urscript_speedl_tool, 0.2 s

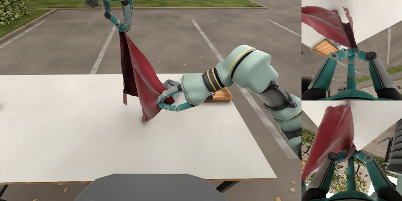R 41 331 320, -73 66 17, -25 -3 -97, 0, tips 0 -7 148, 1 7 148, -8 2 149. L -81 148 466, 0 95 30, -100 0 0, 0, tips 0 8 148, 4 -2 145, -6 -6 149. Base. Head 0 45. Camera 1397, 0 71 70, 100 0 0

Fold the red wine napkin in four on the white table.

speedl(in_tool([-0.034, 0.027, -0.015, 0.22, 0.35, 0.12]), a=5) # right
rq_move(240) # right
set_thumb([0.000, 0.000, 0.000]) # right
set_index([0.000, 0.000, 0.000]) # right
set_middle([0.000, 0.000, 0.000]) # right
speedl(in_tool([-0.029, 0.032, 0.035, -0.01, 0.10, -0.02]), a=5) # left
rq_move(233) # left
set_thumb([0.000, 0.000, 0.000]) # left
set_index([0.000, 0.000, 0.000]) # left
set_middle([0.000, 0.000, 0.000]) # left
set_base([0.000, 0.000, 0.00])
set_head([0.00, 0.00])
